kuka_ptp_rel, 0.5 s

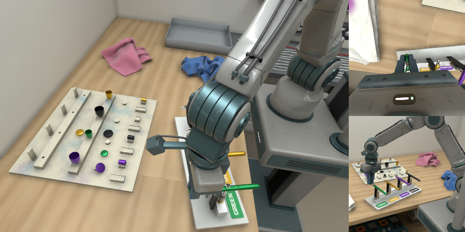R joints -41 31 14 96 -9 53 44, 390 419 907, 0 2 -100, 25 -97 -1, 12. Torso joints 453. Base. Camera 441 654 1341, 3 -72 -70, -99 -13 9

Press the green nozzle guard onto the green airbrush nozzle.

PTP_REL {A1 -0.42, A2 -1.31, A3 0.27, A4 2.25, A5 0.09, A6 -0.92, A7 0.38}
GRIP(0.0)
